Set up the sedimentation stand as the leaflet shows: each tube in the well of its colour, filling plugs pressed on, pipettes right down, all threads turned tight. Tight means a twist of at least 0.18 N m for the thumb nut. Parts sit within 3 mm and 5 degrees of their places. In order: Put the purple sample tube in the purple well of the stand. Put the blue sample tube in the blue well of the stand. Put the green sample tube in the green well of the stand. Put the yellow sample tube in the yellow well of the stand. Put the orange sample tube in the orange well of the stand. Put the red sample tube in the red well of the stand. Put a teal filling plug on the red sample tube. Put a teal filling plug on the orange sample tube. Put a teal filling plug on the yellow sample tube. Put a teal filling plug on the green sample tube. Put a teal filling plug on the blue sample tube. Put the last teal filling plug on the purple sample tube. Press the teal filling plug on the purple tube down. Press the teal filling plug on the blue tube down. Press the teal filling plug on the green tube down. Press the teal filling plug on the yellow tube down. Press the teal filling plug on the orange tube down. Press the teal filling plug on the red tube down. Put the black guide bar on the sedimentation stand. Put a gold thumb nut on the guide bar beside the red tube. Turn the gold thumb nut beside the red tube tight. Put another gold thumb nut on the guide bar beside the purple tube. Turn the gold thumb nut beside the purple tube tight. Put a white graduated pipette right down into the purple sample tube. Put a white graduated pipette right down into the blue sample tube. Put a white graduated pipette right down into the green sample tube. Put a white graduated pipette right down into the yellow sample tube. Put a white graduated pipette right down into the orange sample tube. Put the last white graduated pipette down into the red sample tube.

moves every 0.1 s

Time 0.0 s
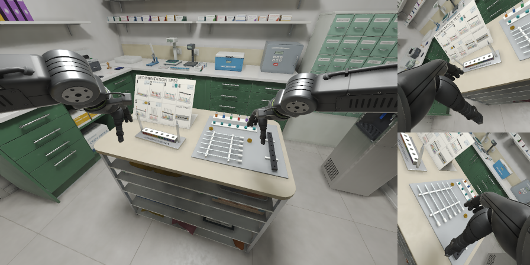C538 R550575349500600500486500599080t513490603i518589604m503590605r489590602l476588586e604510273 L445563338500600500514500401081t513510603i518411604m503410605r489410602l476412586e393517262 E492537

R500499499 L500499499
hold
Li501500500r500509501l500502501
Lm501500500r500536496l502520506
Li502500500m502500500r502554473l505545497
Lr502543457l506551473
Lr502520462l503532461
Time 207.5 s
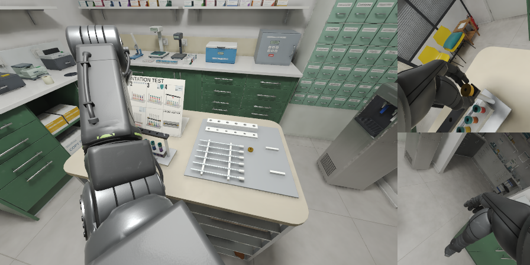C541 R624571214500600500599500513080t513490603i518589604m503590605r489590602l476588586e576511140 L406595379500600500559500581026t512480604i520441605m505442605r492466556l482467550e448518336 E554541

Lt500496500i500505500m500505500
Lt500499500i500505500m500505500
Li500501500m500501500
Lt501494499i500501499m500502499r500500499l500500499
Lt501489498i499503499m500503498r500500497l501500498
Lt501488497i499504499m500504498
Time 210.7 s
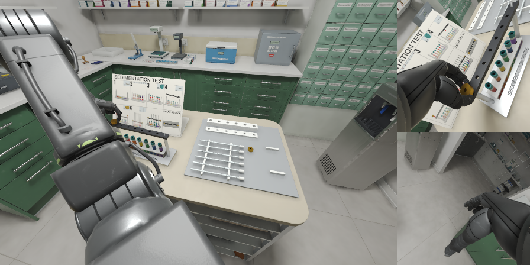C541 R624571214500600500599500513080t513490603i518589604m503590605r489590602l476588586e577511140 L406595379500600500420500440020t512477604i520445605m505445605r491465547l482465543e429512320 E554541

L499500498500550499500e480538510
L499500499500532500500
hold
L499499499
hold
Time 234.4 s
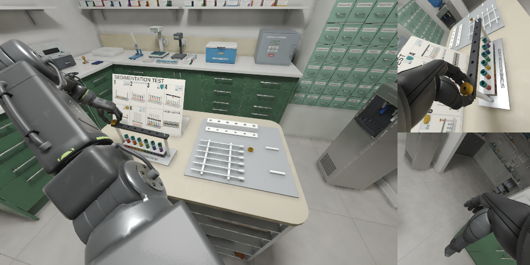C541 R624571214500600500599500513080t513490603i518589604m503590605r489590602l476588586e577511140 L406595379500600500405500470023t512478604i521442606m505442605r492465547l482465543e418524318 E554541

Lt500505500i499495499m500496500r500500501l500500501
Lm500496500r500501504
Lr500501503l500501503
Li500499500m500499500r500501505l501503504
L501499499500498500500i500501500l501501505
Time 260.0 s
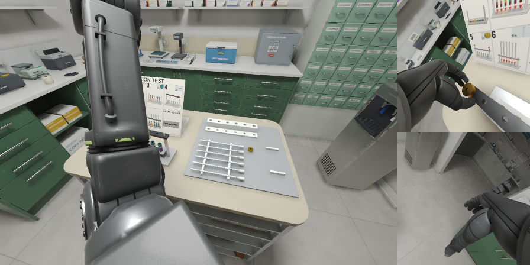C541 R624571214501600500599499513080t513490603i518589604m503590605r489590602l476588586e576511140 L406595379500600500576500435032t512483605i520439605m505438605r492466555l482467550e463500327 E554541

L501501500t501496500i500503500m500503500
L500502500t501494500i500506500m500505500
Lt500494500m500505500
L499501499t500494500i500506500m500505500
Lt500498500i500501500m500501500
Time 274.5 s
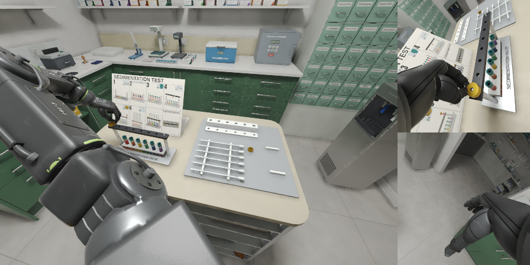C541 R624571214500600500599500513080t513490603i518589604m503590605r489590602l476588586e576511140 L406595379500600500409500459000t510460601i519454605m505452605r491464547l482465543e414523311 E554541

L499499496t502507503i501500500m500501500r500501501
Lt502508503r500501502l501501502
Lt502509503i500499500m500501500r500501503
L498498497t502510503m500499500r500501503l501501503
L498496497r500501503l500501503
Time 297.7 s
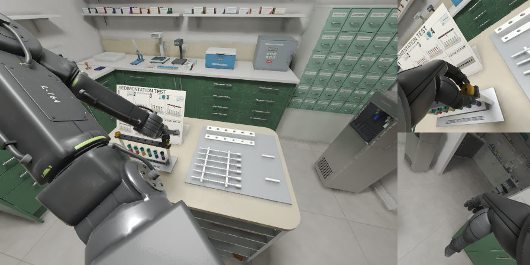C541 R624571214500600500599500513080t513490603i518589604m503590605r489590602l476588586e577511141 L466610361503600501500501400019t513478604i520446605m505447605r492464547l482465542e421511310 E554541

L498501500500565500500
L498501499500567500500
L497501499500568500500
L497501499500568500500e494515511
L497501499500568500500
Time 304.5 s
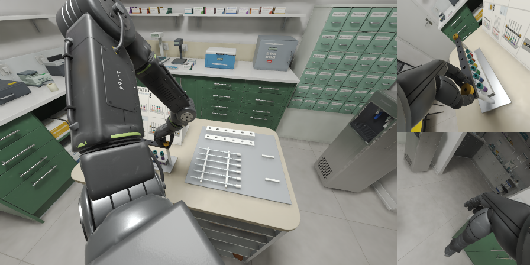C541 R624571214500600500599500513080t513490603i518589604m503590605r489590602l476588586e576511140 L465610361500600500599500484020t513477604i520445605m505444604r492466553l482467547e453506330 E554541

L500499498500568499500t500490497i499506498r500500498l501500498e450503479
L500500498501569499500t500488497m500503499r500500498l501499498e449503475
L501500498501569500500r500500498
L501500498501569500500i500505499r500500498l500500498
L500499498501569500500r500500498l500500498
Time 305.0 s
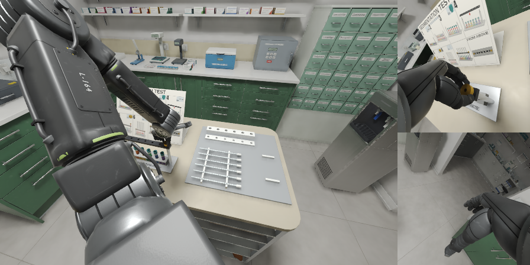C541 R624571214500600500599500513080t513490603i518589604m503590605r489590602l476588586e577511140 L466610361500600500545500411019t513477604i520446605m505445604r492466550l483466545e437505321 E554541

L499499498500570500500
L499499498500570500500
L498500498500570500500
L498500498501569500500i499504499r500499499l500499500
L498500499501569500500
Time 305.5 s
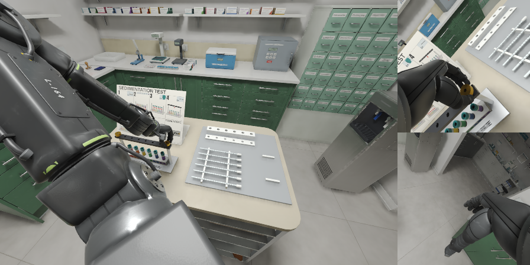C541 R624571214500600500599500513080t513490603i518589604m503590605r489590602l476588586e577511140 L467610361501600500452500412019t512477604i520447605m505445604r492466548l482466543e424507309 E554541

L498500499501569501500
L498500499500569501500e478534506
L498500500500569501500r499499499
L499500500500569500500
L499500501500569500500
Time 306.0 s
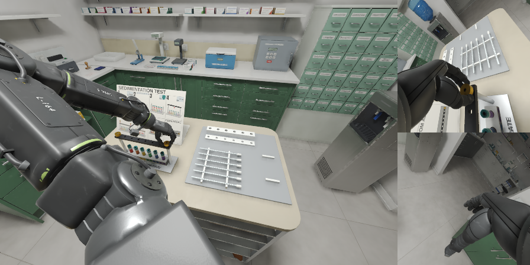C541 R624571214500600500599500513080t513490603i518589604m503590605r489590602l476588586e577511140 L466610360500600500401500489019t513477604i520446605m505444604r491465547l482465543e416519310 E554541

L500500501500569500500
L500499501500564500500
L500499501499557500500
L500499501499539500500
L500500500
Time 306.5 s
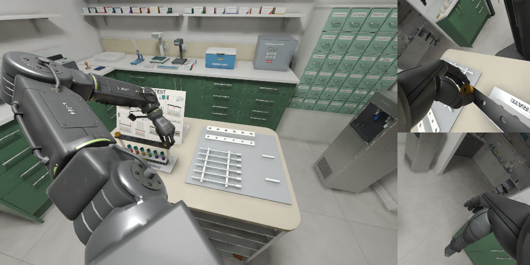C541 R624571214500600500599500513080t513490603i518589604m503590605r489590602l476588586e577511140 L465610360500600500425500566019t513476604i520445606m505444605r491465547l482465543e419530322 E554541

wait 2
L500499499500501500500t500494499i499504499m500503500r500499500
hold
Lm500503499
Lt500495499i500503499m500502499
Lt500498500i500501500m500501500
Lt500501500i500499500m500499500
L500500499i500499500m500498500
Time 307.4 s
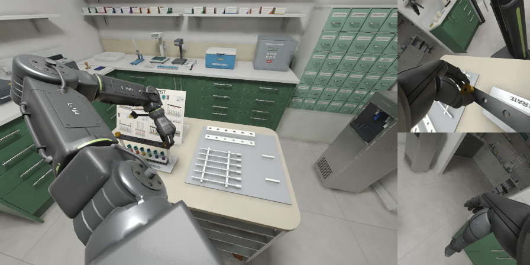C541 R624571214500600500599500513080t513490603i518589604m503590605r489590602l476588586e577511140 L466610361500600500430500572021t514478605i520444606m505444605r491464547l482465543e420531324 E554541

Lt500502500i500498500m500498500
Lt500502500i500497500m500497500
Lt500505500i500494500m500496500r500501501l500500501
Ll500501503
Lt499503500i500497500r500502505l500501502
Lr500501505l500501504
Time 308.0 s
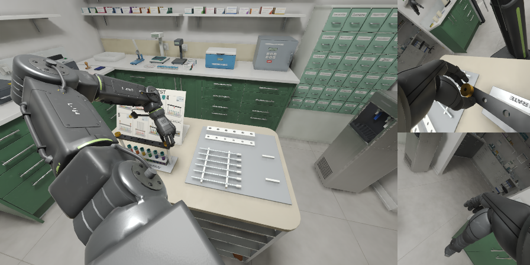C541 R624571214500600500599500513080t513490603i518589604m503590605r489590602l476588586e577511140 L466610361500600500430500572032t513483605i520438606m505438605r491465549l482466545e420531324 E554541

L500499499500498500500r500501503
L500498499500487500500r500500502
L499498499501473500500r500500502l500500501e491491485
L499498499501456500500l500500501
L499498498501442500500r500500502
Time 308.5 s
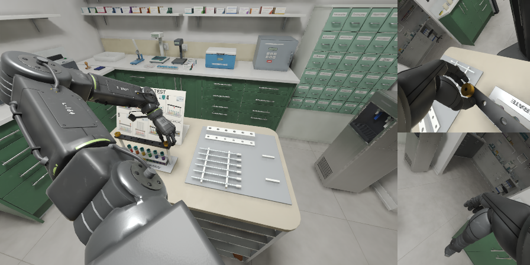C541 R624571214500600500599500513080t513490603i518589604m503590605r489590602l476588586e577511140 L466610361500600500415500553033t513483605i520438606m505438605r492466554l481467548e418528320 E554541

L499498498500432500500l501500501
L499498498500427499500
L499498498500425499500
L498498499500424499500l500501501
L498499499500424500500
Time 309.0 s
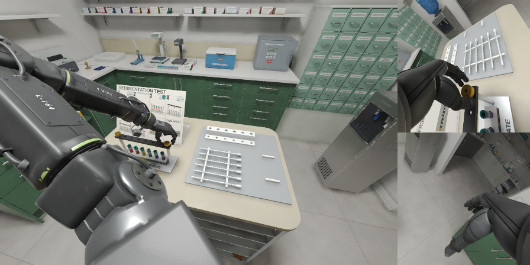C541 R624571214501600500599499513080t513490603i518589604m503590605r489590602l476588586e577511140 L466610361500600499408500460033t513483605i520438606m505438605r492466555l482467550e417515308 E554541

L498499499500424500500
L499499499501424500500e538468512
L499499499501424501500
L498500498500424501500
L498501497500424501500e528502532
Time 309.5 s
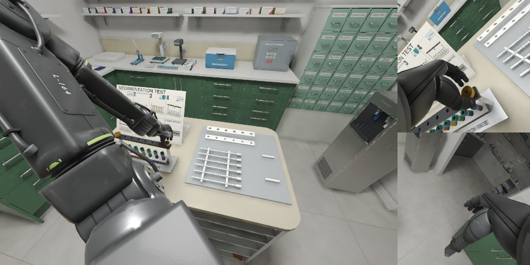C541 R624571214501600500599499513080t513490603i518589604m503590605r489590602l476588586e577511140 L467609361502600500488500401033t513483605i520438606m505438605r492466555l482468550e431503312 E554541

L497502496500424501500
L497501496499424502500
L498501496498424501500e522521537
L499500496498425501500e539509534
L500500496499425501500e552499528
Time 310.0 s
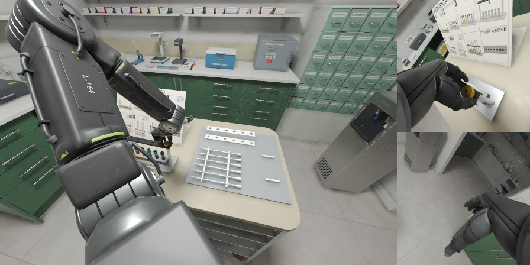C541 R624571214501600500599499513080t513490603i518589604m503590605r489590602l476588586e577511140 L466610361501600500580499440033t513483605i520438606m505438605r492466555l482468550e440509326 E554541

L502500497499425501500e553497523
L503500498500429500500e547499518
L503500499500437500500e538501514
L502499500500456500500
Le514501505
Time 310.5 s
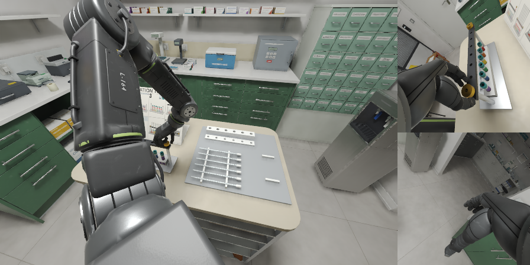C541 R624571214500600500599500513080t513490603i518589604m503590605r489590602l476588586e576511140 L465610360499600500596500527033t513483605i520438606m505438605r492466555l482468550e457508333 E554541

L501499500500490499500
hold
hold
hold
L499501499t500497500i500504500m501502500
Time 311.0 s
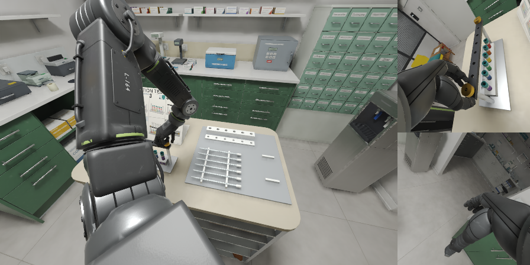C541 R624571214500600500599500513080t513490603i518589604m503590605r489590602l476588586e576511140 L466609361500600500594500535033t513483605i520438606m505438605r492466555l482468550e458508333 E554541

L499502499t500494500i500506500m501505500
Li500506500
Lt500495500i500506500m500505500
Lt500495500m500505500
L499499499500502500500t500497499i499503499m499501499
L500500499500511500500t501493497i499505498m499502498r500500498l501499498
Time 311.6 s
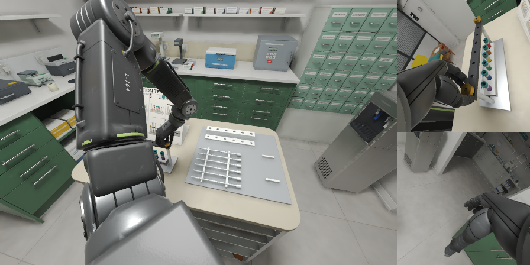C541 R624571214500600500599500513080t513490603i518589604m503590605r489590602l476588586e577511140 L466610361500600500594500535021t513478605i520445606m506444605r492466555l482468550e458508333 E554541

L500500499500523500500t501488496i499507498m499504498
L499499498500538500500t501489497i499506498r500500497e497491492
L499499498500551500500i499507498l500500498e481494489
L499499498500561500500r500500498e464499487
L499499498500566500500t499489497r500500498l500500498e452504484
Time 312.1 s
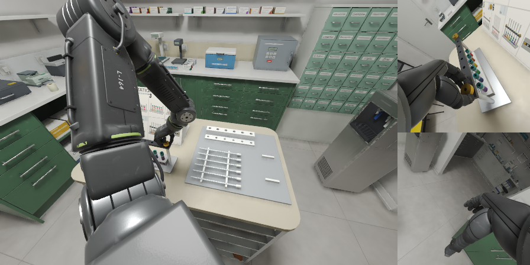C541 R624571214500600500599500513080t513490603i518589604m503590605r489590602l476588586e576511140 L465610360500600500599500484019t514477604i520445605m505445604r492466552l482467547e453506330 E554541

L500499498500569500500e450503479
L500499498501569499500i499505498r500500498l501499498e452501474
L500499498501570500500
L500499498501569500500i499505499m501502499r500500498l500500498
L500499498501570500500
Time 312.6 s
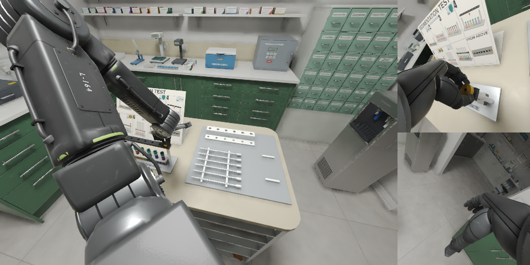C541 R624571214500600500599500513080t513490603i518589604m503590605r489590602l476588586e577511140 L466610361500600500544500410019t513477604i520446605m505445604r492466549l482466545e437505321 E554541

L500499498500569500500
L499500498500570500500m500503499r500499499l500499499
L498500498500570500500
L498500498500569500500
L498500498500569501500
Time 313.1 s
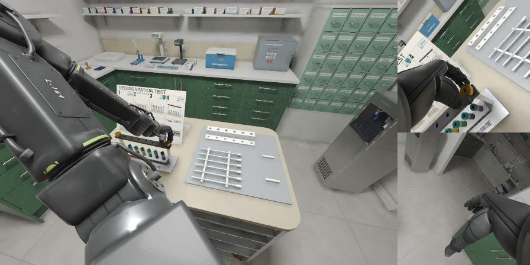C541 R624571214500600500599500513080t513490603i518589604m503590605r489590602l476588586e577511141 L467610361501600500452500412019t511477604i520446605m505445605r492465548l482465543e424507309 E554541

L498500499500569501500r500499499
L498500499500569500500e476536504
L498500499500569500500
L498500500500569500500
L499499500500569500500
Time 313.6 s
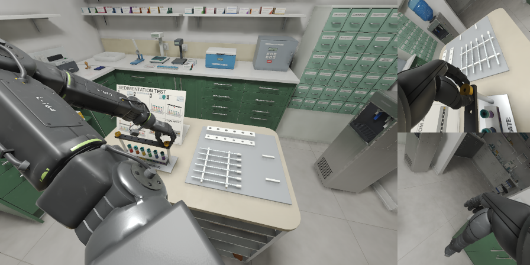C541 R624571214500600500599500513080t513490603i518589604m503590605r489590602l476588586e577511140 L466610360500600500401500489019t511477604i520446605m505444605r492465547l482465543e416519310 E554541

L499499500500568500500
L500499500500564500500
L500500500499557500500e511528530
L500499500499539500500
L500499500499522500500
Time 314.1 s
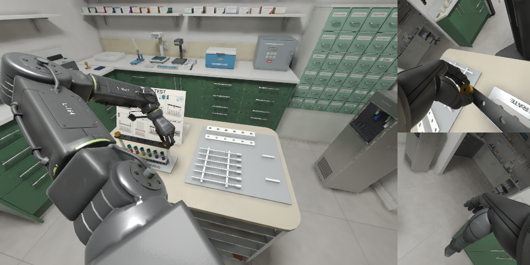C541 R624571214500600500599500513080t513490603i518589604m503590605r489590602l476588586e577511140 L466610360500600500425500566019t512477604i520446605m505444605r492465547l482465543e418530322 E554541

hold
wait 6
L501500498
hold
hold
hold
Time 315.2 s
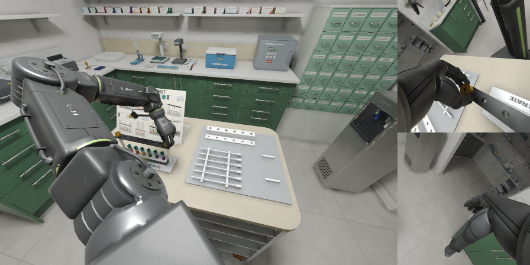C541 R624571214501600500599499513080t513490603i518589604m503590605r489590602l476588586e577511140 L466610360500600500430500571020t512477604i520446605m505445605r492465547l482465543e419532323 E554541

Lt501492498i499504499
Lt500497500i500501500m500501500
Lt500501500i500499500m500499500
L500499499t500501500i500498500m500498500
Lt500501500i500498500m500497500
Lt500501500i500497500m500497500
Lt500504500i500494500m500496500r500500501l500500501
Lr500502503l500501503
Lr500501505
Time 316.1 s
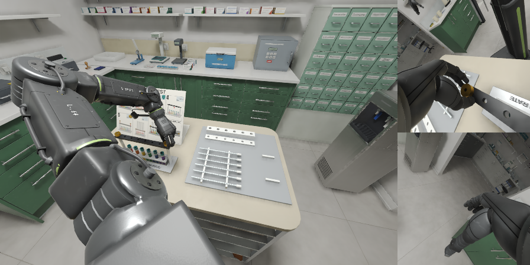C541 R624571214500600500599500513080t513490603i518589604m503590605r489590602l476588586e577511140 L466610360500600500430500571030t512482604i520439606m505439605r492465548l482466544e419532324 E554541

Lm500499501l501501504
L500499499500498500500r500500502
L500499499500487500500r500500502l500501503
L500498499501473500500l500501502
L499497498501456500500r500500502
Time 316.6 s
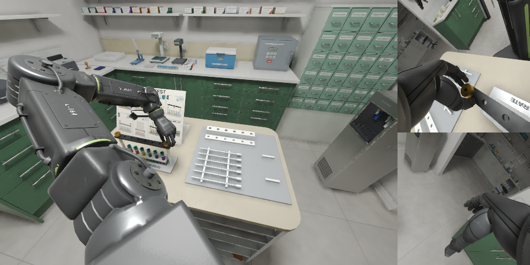C541 R624571214500600500599500513080t513490603i518589604m503590605r489590602l476588586e577511140 L466610360500600500422500563033t512483604i520438606m505438606r492466553l482467549e418530322 E554541

L499497498501442500500l500500501
L499498498500433499500r500500502
L499499498500427499500
L499499498500425499500
L498499499500424500500
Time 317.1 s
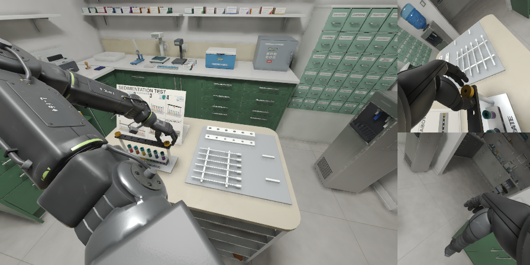C541 R624571214501600500599499513080t513490603i518589604m503590605r489590602l476588586e577511140 L467610360500600500402500480033t512483604i520438606m505438606r492466556l482467550e416518310 E554541

L499498499500424500500
L499498499501424500500
L499499499501424500500e539468512
L498500498501424501500
L498500498500424501500
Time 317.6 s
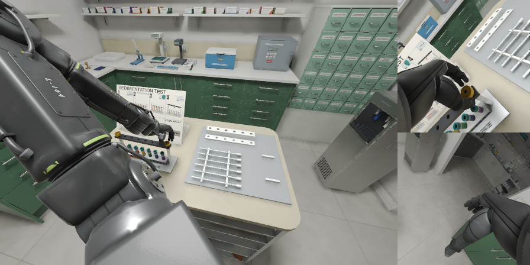C541 R624571214501600500599499513080t513490603i518589604m503590605r489590602l476588586e577511141 L467609361501600500468500405033t512483604i520438606m505438606r492466556l482467550e428504310 E554541

L498501498500424501500e530501532
L497501497500424501500
L497501496499424501500
L498501495499424501500e521521537
L499500496498424501500e535512535
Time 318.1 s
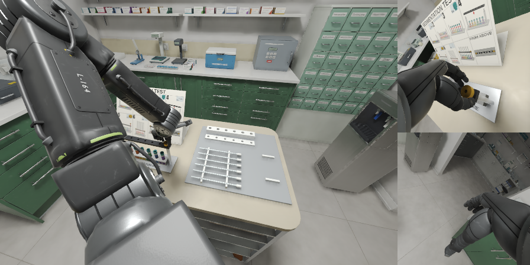C541 R624571214501600500599499513080t513490603i518589604m503590605r489590602l476588586e577511140 L466609361501600501566500425033t512483604i520438606m505438606r492466556l482467550e438507323 E554541

L500500496498424501500e547503530
L502500497499425501500e551498523
L503500498500429501500e549497517
L503500499500437500500e541499513
L502499499500456499500
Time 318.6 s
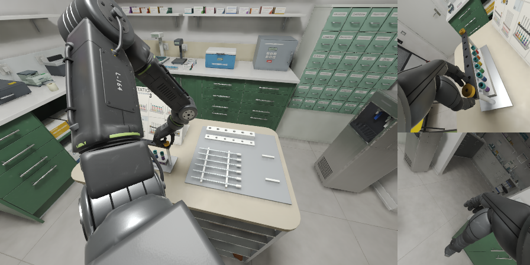C541 R624571214500600500599500513080t513490603i518589604m503590605r489590602l476588586e576511140 L465610360499600500599501515033t512483604i520438606m505438606r492466556l482467550e455508332 E554541

L502499500500475499500
hold
hold
L500500499
hold
hold
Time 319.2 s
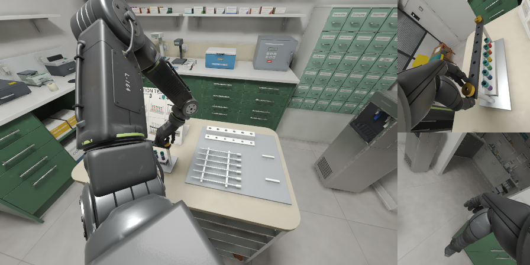C541 R624571214500600500599500513080t513490603i518589604m503590605r489590602l476588586e576511140 L466610360500600500593500536033t512483604i520438606m505438606r492466556l482467550e458508333 E554541

hold
L498500499
hold
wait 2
L499500500t500497500i500504500m500503500
Lt500495500i500506500m500506500
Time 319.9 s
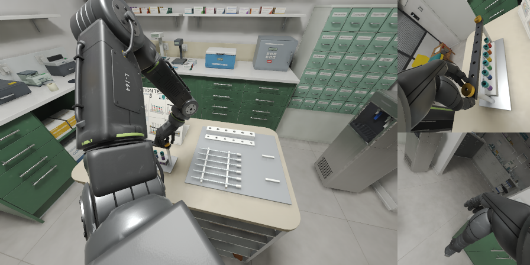C541 R624571214500600500599500513080t513490603i518589604m503590605r489590602l476588586e576511140 L466610360500600500593500536031t512483604i520439606m505439606r492466556l482467550e458508333 E554541

Li500506500
Lt500496500i500506500m500506500
Lt500496500i500501500
L499500499500502500500t500498500m500501499
L500500499500511500500t501496499i499504499m500503499
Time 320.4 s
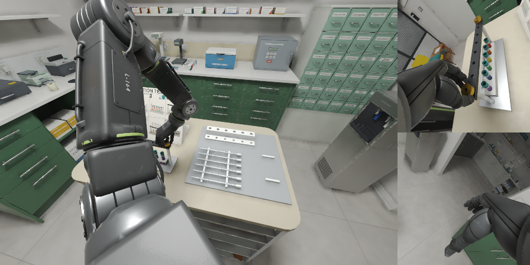C541 R624571214500600500599500513080t513490603i518589604m503590605r489590602l476588586e576511140 L466610360500600500594500535022t512478605i520443606m505445606r492466556l482467550e458508333 E554541

L500500499500523500500t501492498i499507498m500505498r500500498l500500498e506491494
L499499499500539500500l501500498e499490491
L499499499500552500500r500500497e482493489
L499499499500561500500t500492498l501499498e464498487
L500499499500566500500t500490498r500500498e452503484
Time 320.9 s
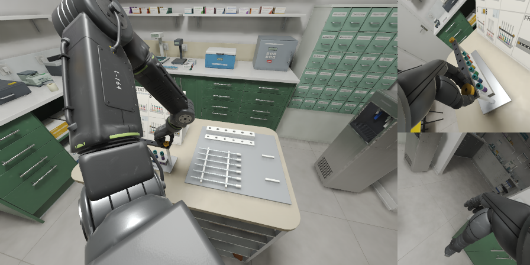C541 R624571214500600500599500513080t513490603i518589604m503590605r489590602l476588586e576511140 L465610360500600499597500475020t513478604i520446605m505446605r492466553l483467547e454506330 E554541

L500500499501568499500t500489497m500504498r500500498l500500498e446506479
L501500499501569499500t500488497m500504498r500500498l500500498e451502474
L501500498501569499500r500500498
L501499498501569500500t499488497i499505499r499500498l500500498
L501499498501569500500r499500498
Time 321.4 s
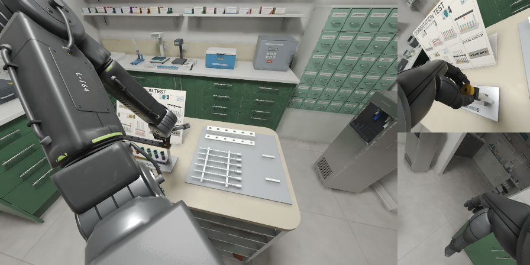C541 R624571214500600500599500513080t513490603i518589604m503590605r489590602l476588586e577511140 L466610361501600500536500407019t512478604i520446605m505446605r492466549l482467544e437505320 E554541

L500499498500570500500
L499499498500570500500
L499500498500570501500t502488497r500499499l500499499
L498500497501569501500
L498500498501569500500
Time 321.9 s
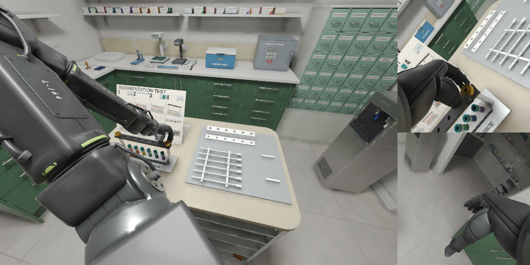C541 R624571214500600500599500513080t513490603i518589604m503590605r489590602l476588586e577511140 L466610361500600500444500417019t512478604i520446605m505446605r491465548l482466543e425506309 E554541

L498500498500569500500e469532495
L498500498500569500500
L498500498500569501500r500499499l500499500
L499500499500569501500
L499500499500569500500
